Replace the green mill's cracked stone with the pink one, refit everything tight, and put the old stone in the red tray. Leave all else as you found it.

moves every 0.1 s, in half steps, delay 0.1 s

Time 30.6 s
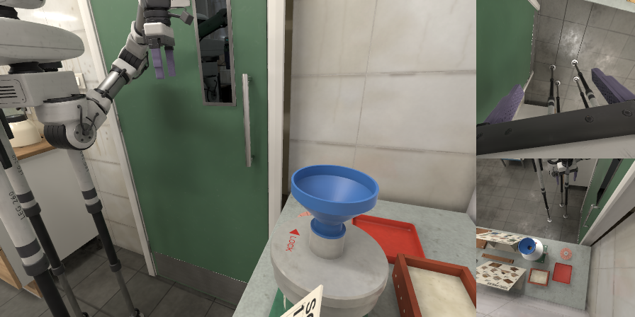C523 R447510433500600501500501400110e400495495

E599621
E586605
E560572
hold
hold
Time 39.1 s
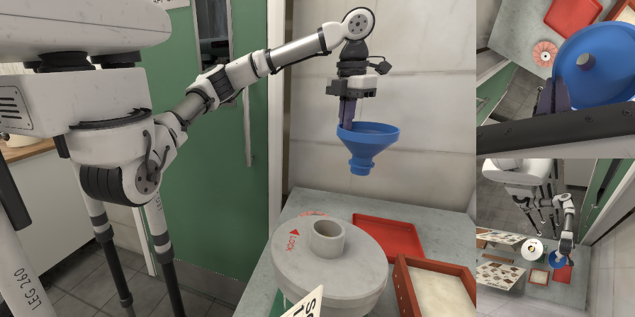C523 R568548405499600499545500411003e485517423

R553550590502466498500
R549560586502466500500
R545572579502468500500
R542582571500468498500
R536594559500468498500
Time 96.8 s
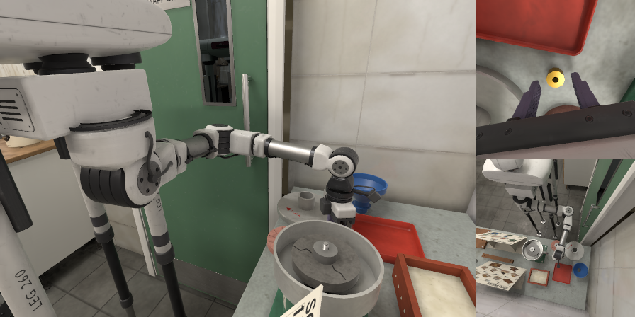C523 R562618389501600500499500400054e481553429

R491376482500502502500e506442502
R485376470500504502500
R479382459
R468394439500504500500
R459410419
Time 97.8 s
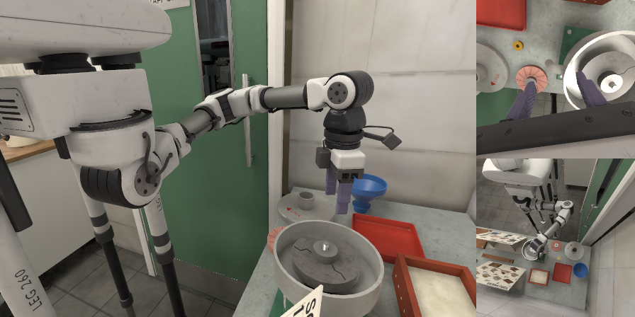C523 R545575355500600501494501400064e490531424

R453506404
R466510429
R478510455
R489508480
R496504494500502502500
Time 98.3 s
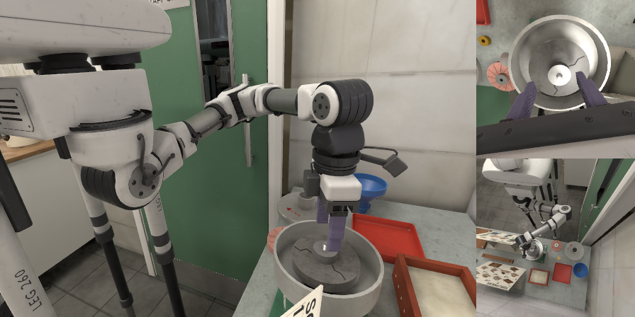C523 R535577336501600500493500400064e498529418

hold
hold
R500514500
R500528500
R500536500
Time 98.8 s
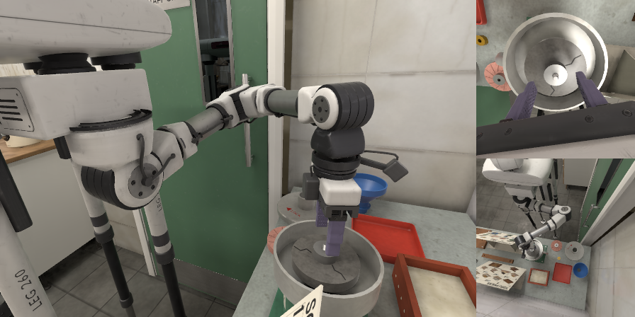C523 R535579336500600500492500400064e499530418

R502536500500498500484
R500530500
R500522498
R500512500
R500504500
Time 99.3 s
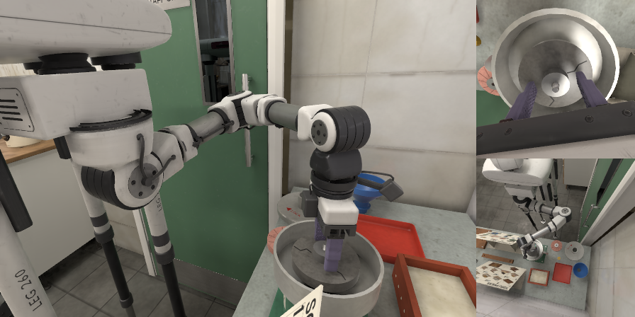C523 R535587336500600500493500400062e499534418

hold
R500500500498500500460
R500500500498500500460
R500500500500500500490
R500500498500500500490
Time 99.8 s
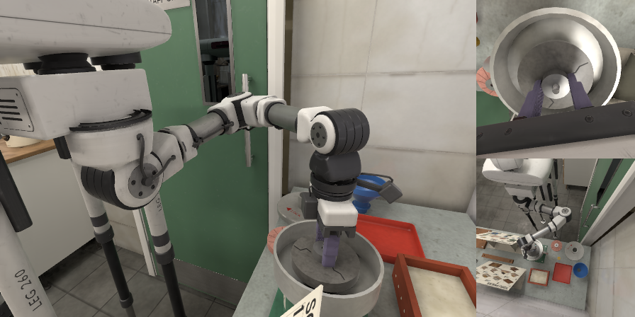C523 R535587336500600500493500400039e499534419

R502500500500500500490
hold
hold
R500500500
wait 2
R500482500
R500462500
R500446500
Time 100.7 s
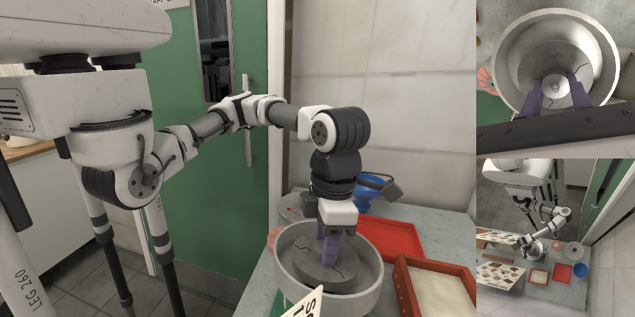C523 R535584336500600500493500400039e499532418

R500438500
R502440502
R508446506500496500500
R527460523500486498500
R549470542500478498500
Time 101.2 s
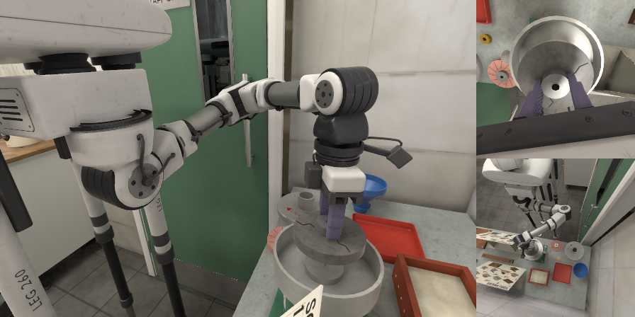C523 R538571338500600500497500400039e498526418

R570484562500470500500
R582492571500466500500
R589498575500464500500
R589500577500464500500
R587506575500464500500
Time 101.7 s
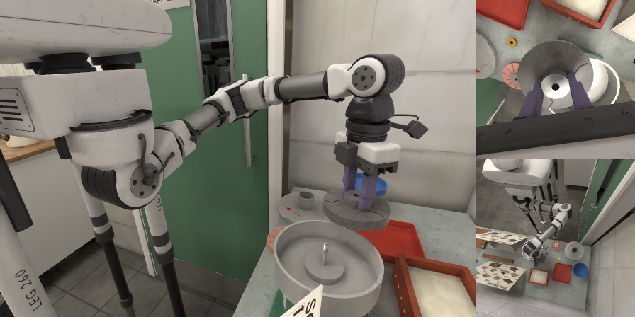C523 R558569356499600500526500404039e496527419

R587512575500464498500
R587520573500464498500
R585526573502464498500
R582536569502464500500
R578544565500464500500
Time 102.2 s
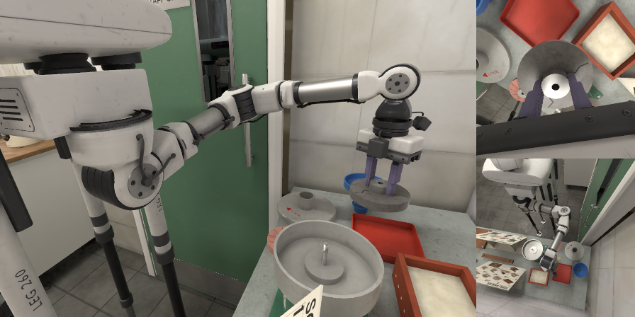C523 R581576375500600500556500417039e502530416

R574558562500464498500
R566568556500464498500
R556582546502464500500
R545592536502466500500
R533596525500470498500
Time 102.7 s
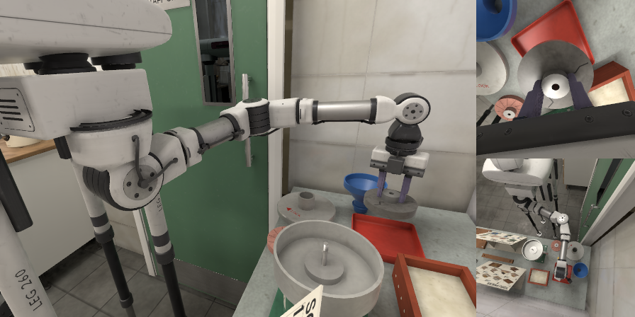C523 R597596388499600500579501439039e509540411

R521592515500476498500
R508572508500484500500
R504546500500492500500
R502518498
R500502498
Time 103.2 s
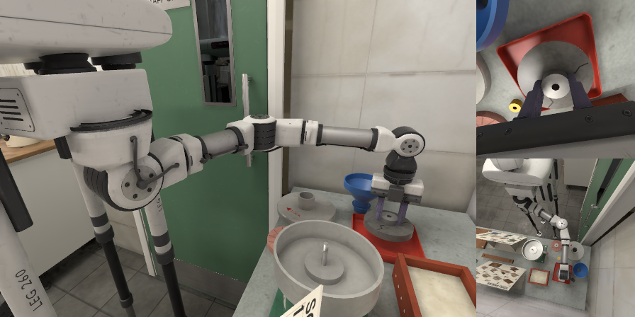C523 R600613390500600500586500450039e511548409

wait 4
R498494498
hold
hold
hold
R498508500
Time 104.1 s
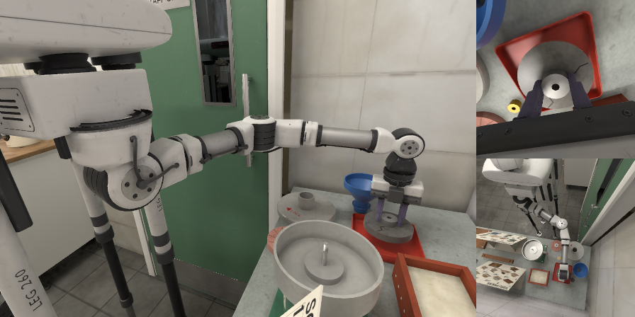C523 R599613390500600500586500450039e511548409

R498522502
R496532502
R498530502
R496526502
R498518502
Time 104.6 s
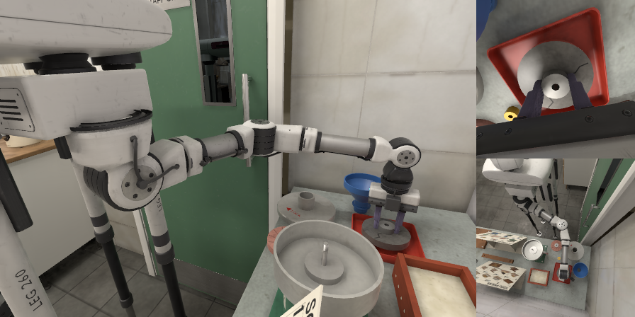C523 R599621391500600500586500450039e511552409

R498512500
R498508500
hold
hold
R500498500
hold
R500502500500500500525
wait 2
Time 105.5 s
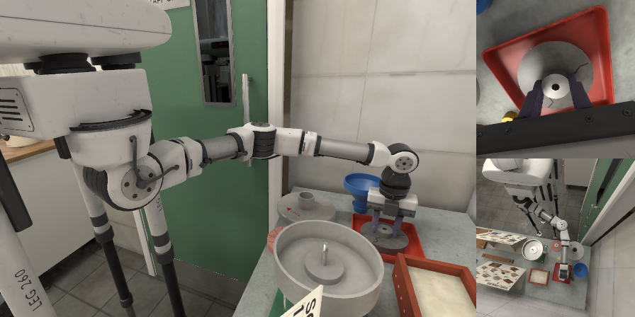C523 R599623391500600500586500450039e511553409

hold
hold
hold
hold
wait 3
R500482500
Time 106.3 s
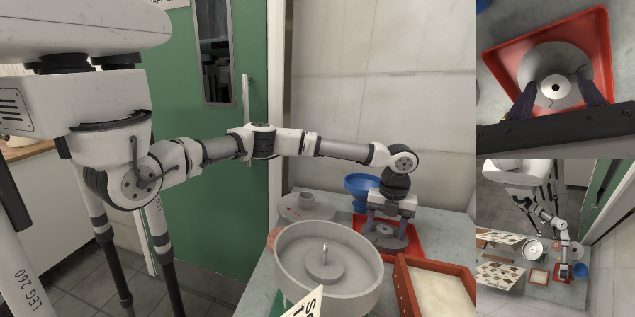C523 R599623391500600500586500450064e511553409

R498460500
R490436500500506498500
R476424499500514500500
R446424500500524500500
R416436499500534500500
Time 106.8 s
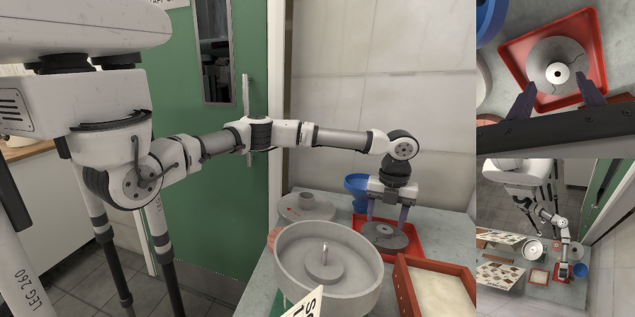C523 R595610391500600500583500444064e506545414

R394454500500548500500
R384472498500560502500
R378486496500566502500
R376494496498570502500
R376502498498570502500
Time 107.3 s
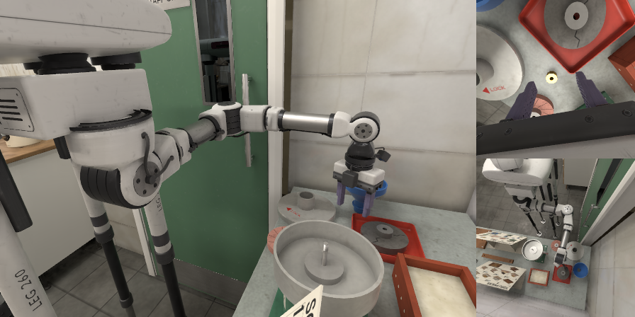C523 R567601390501600501547500412064e482540429

R378510498500568502500
R380522498500566500500
R386534498500562500500
R406548497498544502500
R432558498498526502500e442534508
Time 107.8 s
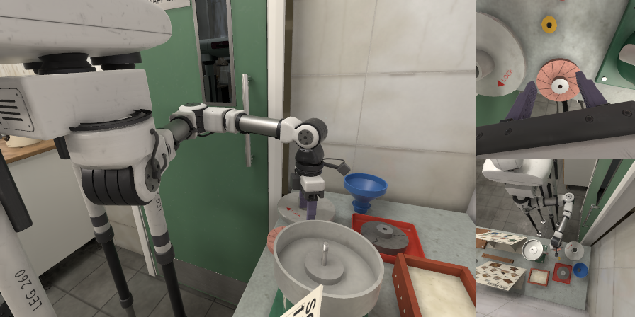C523 R536606390501600500491501400064e456543436

R460554499500512502500
R482540499500506502500
R496520498500504500500
hold
hold
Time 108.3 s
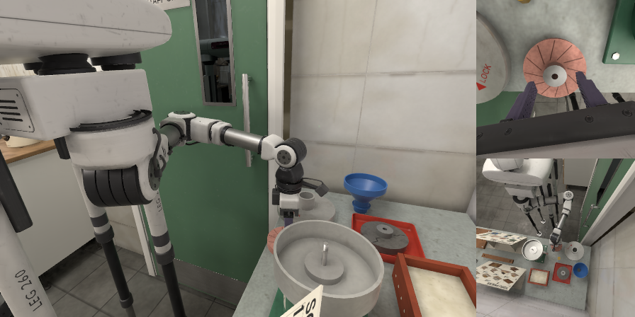C523 R529616390500600500482500402064e452548436

hold
hold
hold
R500500502
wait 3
R500514500
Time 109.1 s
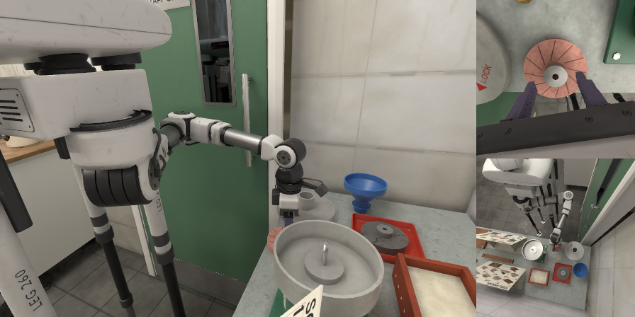C523 R529616390500600500482500402064e452548436

R500526500
R500532500
R502530500500500500484
R500526500
R500520500
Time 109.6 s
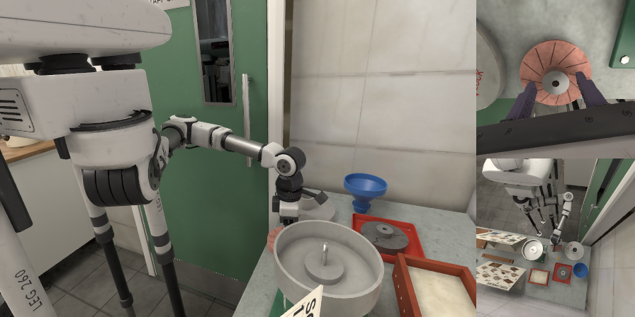C523 R529623390500600500482500402064e452551436

hold
hold
hold
R500500500500500500460
R500500500500500500460
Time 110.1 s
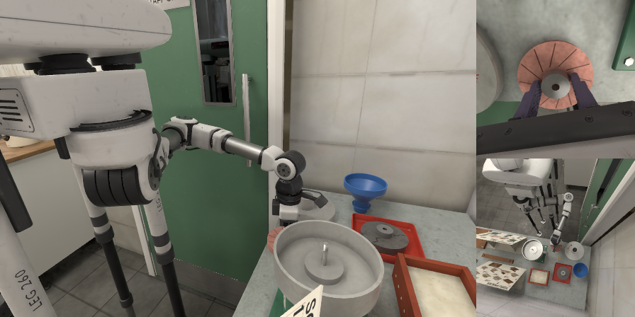C523 R529624390500600500482500402039e452552436

R500500500500500500490
R500500500500500500490
R500500500500500500490
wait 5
R500482500
R500460500e498488500
R500430498
R500404496500498500500
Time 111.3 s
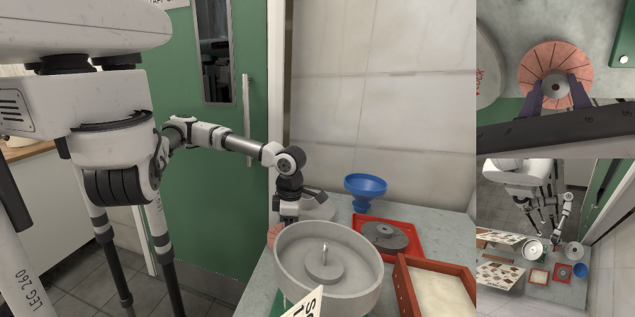C523 R529617390500600500482500402039e452549436

R502390494
R502388488500498500500
R503390480500498500500
R503390474500496500500
R505394462500496500500
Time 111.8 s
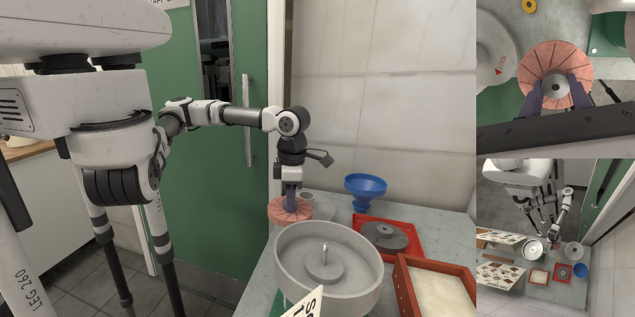C523 R529589386500600500485500401039e454534435

R506400450500496500500
R510412434500496500500
R511428420500496500500
R513454404500496500500
R512476394500496500500
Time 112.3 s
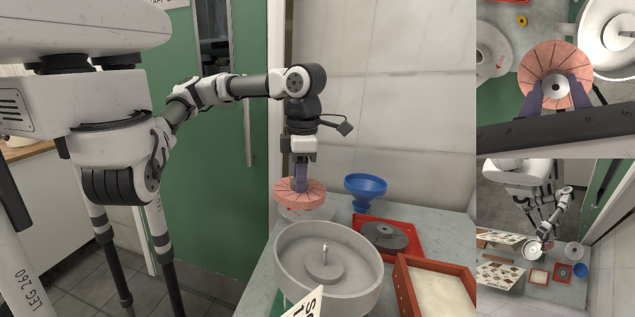C523 R532570368500600500488500401039e468521430

R512492390498496500500
R512498392
R513504400500496500500
R511508410
R508514436e551486464
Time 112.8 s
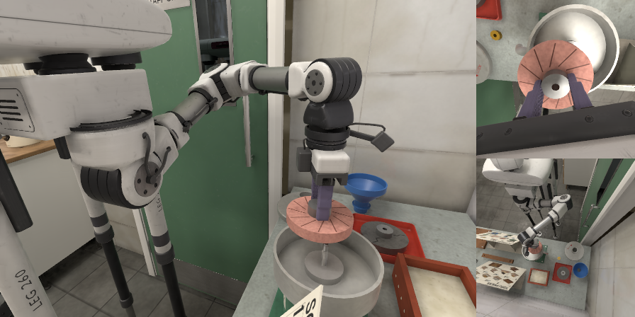C523 R535570341500600500492500400039e490515419

R505516464498498500500e527494481
R502510488
hold
R500496500
hold
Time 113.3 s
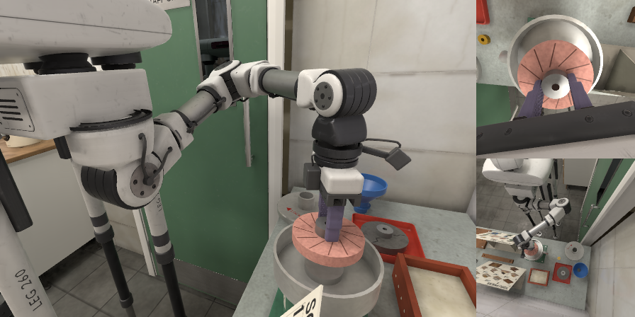C523 R535573336500600500493500400039e494514416

R500496500
R500500502
R500506502
R500508500
R500508500
R500506500
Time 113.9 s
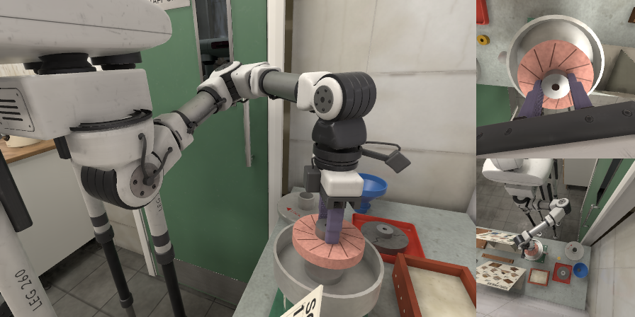C523 R535575336500600500493499400039e494515417

R500506500
R498508500
R498508500
R500508500
R500506500
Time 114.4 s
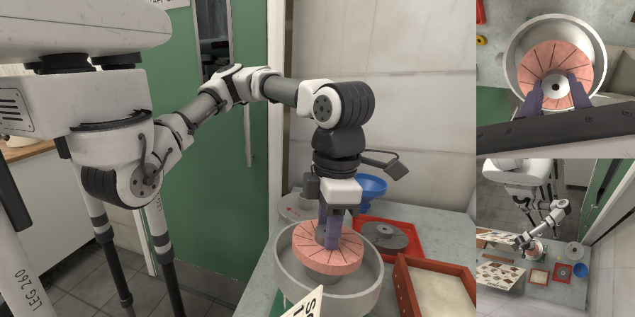C523 R535578336500600500493500400039e494516417

R500506500
R500508500
R500508500
R500508500
R500506500
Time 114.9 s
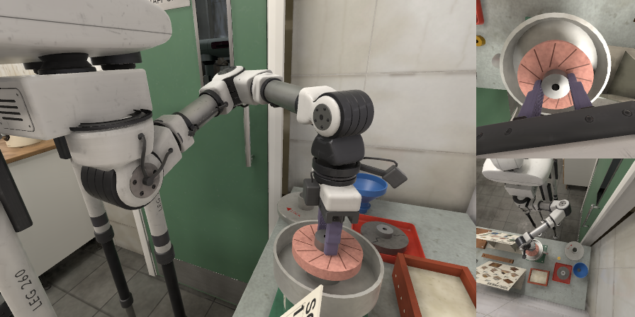C523 R535581336499600500492499400039e495518417

R500506500
R500508500
R500508500
R500508500
R500496500
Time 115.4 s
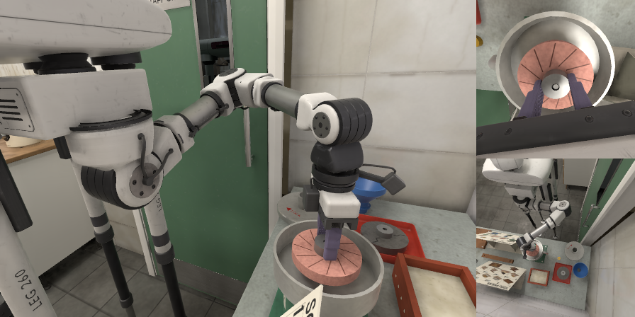C523 R535583336500600499492499400039e495519417

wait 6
R500498500
R500500500
R500502500
R500504500
hold
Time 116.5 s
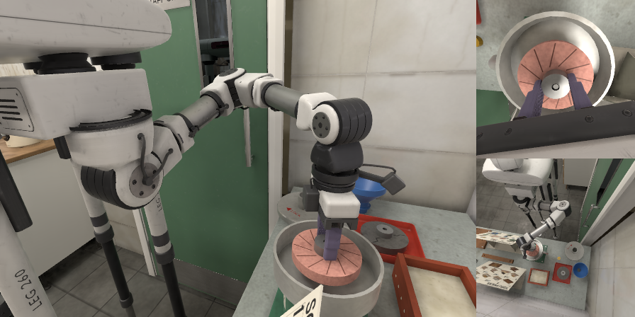C523 R535583336499600500493499400039e495519417

R500502500
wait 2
R500502498
R498502500
hold
R498500502
R500500502
R500500502
R500498500
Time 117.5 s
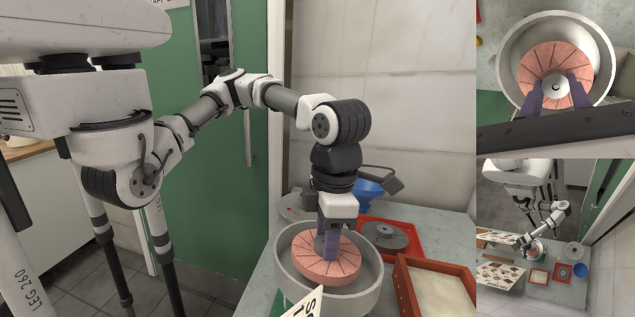C523 R535584336499600499492499400039e495519417

R500498500
R500500500
R500502500
R500502500
R500502500500500498500
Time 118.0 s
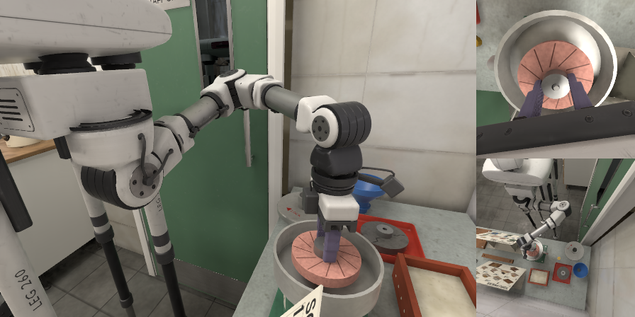C523 R535585336500600500492500400039e496520417

R500502500
R500502502
R500502500
R500502500
R500502500
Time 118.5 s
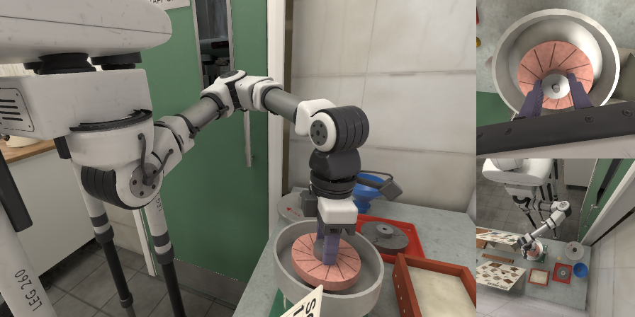C523 R535587336500600499493500400039e496520417

R500502500
R500502500
R500504500
hold
R500506500500500500500
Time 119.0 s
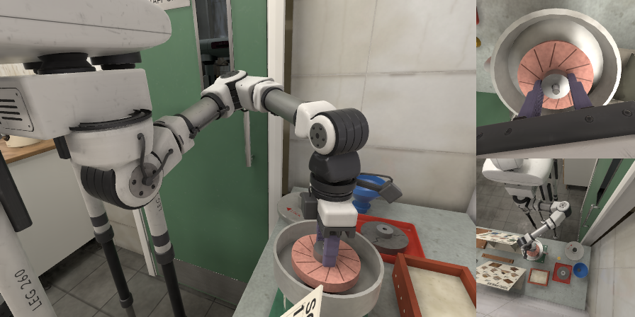C523 R535587336501600500492500400039e496520417

R500504502
R500502502502500500500
hold
hold
R500496500500500500500
hold
hold
hold
hold
R500500500500500500525
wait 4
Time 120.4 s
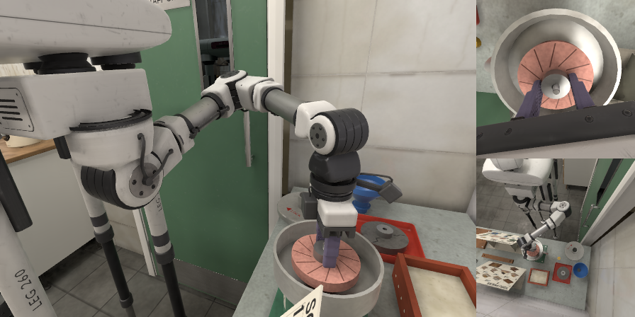C523 R535587336501600500492500400057e496520417

hold
hold
hold
R500482500
R500462502500500500486
R506448512
